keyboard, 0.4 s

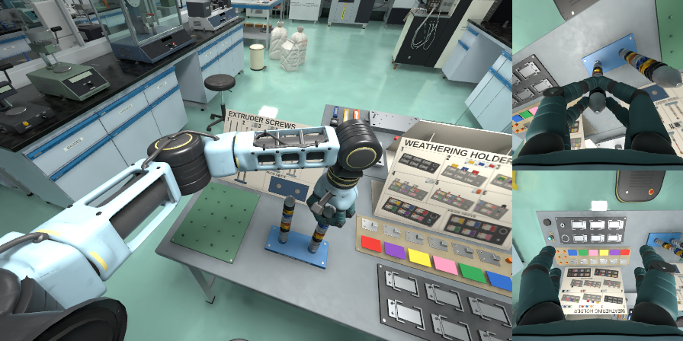R 501 254 72, 0 100 0, -95 0 32, 112, tips 19 -66 131, 19 66 131, -19 66 131, -19 -66 131. L 170 448 280, 0 100 0, -71 0 70, 0, tips 19 6 127, 19 -5 126, -19 -18 132, -19 18 131. Base. Head 19 46. Camera 686, 0 72 70, 100 0 0

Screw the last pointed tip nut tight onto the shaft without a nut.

L> a3 w15 e51 z9 thumb 0 14 7 index 0 -20 10 middle 0 -20 13 ring 0 20 12
